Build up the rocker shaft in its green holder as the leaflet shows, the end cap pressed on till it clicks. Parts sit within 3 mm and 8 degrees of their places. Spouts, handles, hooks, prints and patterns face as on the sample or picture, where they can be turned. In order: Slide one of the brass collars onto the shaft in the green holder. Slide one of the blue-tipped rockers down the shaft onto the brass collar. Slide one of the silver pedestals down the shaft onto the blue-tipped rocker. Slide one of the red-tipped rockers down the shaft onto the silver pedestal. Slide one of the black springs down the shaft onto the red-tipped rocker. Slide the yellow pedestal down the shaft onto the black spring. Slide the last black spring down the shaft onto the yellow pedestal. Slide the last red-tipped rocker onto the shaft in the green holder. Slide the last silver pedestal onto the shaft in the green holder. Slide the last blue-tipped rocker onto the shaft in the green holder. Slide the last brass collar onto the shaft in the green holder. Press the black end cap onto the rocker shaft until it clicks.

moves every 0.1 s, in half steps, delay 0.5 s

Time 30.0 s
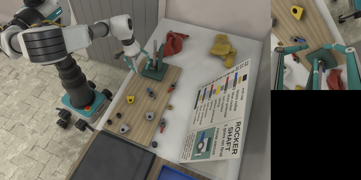C556 R498708417522597496497505600053t500467699i529517699m471516700e433596354

R531518351517500517500
R527532368516500516500
R521542390513500513500
R512546427
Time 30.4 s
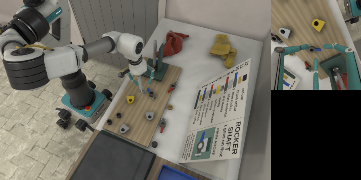C556 R501708394513599506497494600053t500467699i529517699m471516700e422603340

R506542458e514534499
R501528483
R501516496
hold
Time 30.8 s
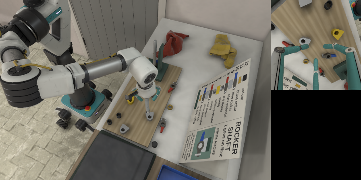C556 R505711371504599516498484599053t500467699i529517699m471516700e419612333

hold
hold
hold
R500506503
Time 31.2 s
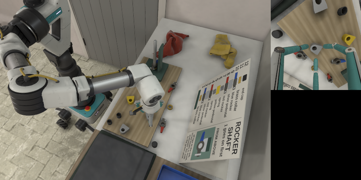C556 R507718362500598519499481598053t500467699i529517699m471516700e420618332

R500516503
R499526502
R499528502
R499522502
R500516503
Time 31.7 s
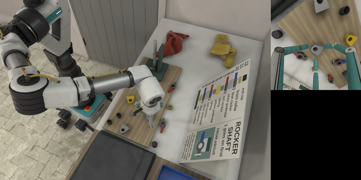C556 R507719362500598519499481598053t500467699i529517699m471516700e420619332

hold
hold
hold
Rt500503500i498499500m503499500
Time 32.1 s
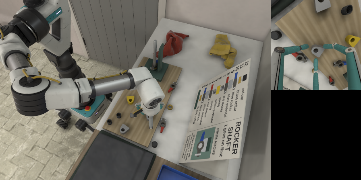C556 R507722362500598519499481598053t500467699i529517699m471516700e421620332

Rt500508500i493496500m508496500
Rt500501500i499499500m502499499
Rt500505499i493496499m508496498
Rt500509497i487493496m513493496
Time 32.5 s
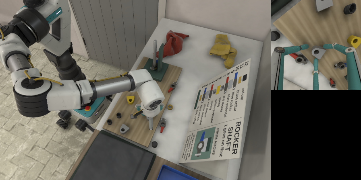C556 R507724362500598519499481598053t500467699i529517699m471516700e421622332

Rt500515496i482490495m518490495
hold
Rt500507498
hold
Rm516494495
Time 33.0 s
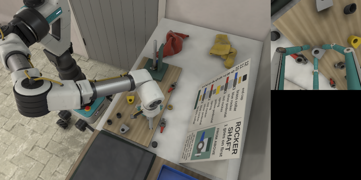C556 R507724362500598519499481598044t500472699i525514699m476514699e421622332

hold
Rt500506499
Ri483493495
Rm517494495
Ri483494495
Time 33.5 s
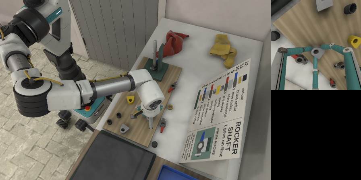C556 R507724362500598519499481598034t500480697i523511698m478510699e421622332

R497496503
R497484503m517495495
R499466504500502500500
R500440513499506502500e498470506
R502416525499516502500e497454510
R503400549495538503500e499432520
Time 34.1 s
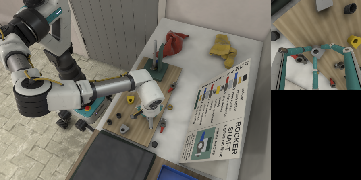C556 R507724362500598519499481598034t500480698i523511698m478510698e421622332

R506390570493560505500e501418530
R507390592492580506500e510406545
R509394604491594505500
R510398613491600505500
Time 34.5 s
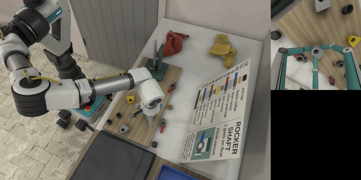C556 R507721362500598519500481598034t500480698i523511698m478510698e420620332

R509400617492604504500e518398578
R509402620493604502500e518396591
R511404621496606499500i483495495m517495495e516396599
R511406624497606497500e513400610
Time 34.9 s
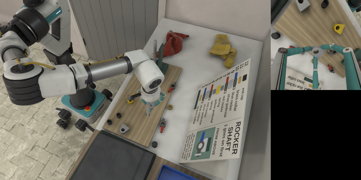C556 R508706370503599516524484596034t500480698i523511698m478510698e420608336

R511408624498606496500i482495495e511404618
R511410627498606493500
R511412627499604492500
R513418628502602488500m518496495e500424641
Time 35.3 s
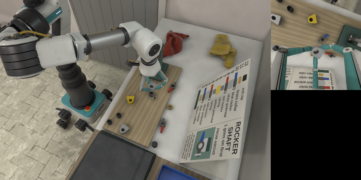C556 R510691386507599508569489571034t500480698i523511698m478510698e423592348

R510426628502596488500e502444629
R511440624502580488500e511468608
R511454618502558491500
R510472597502536494500
